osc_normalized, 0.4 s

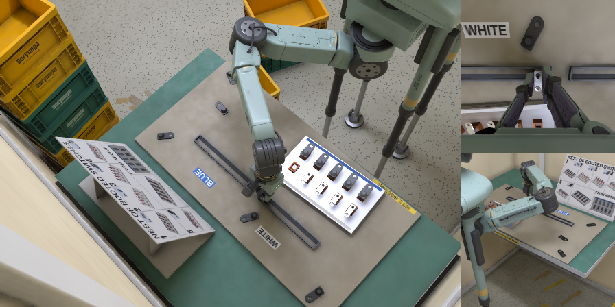R 712 21 44, 7 0 -100, -6 -100 0, 14. Base. Camera 1084 375 1376, -27 -35 -90, -68 73 -8

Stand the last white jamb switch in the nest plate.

[-0.008, 0.000, 0.165, 0.000, 0.000, 0.007, 0.88, 0.000, 0.000, 0.000]
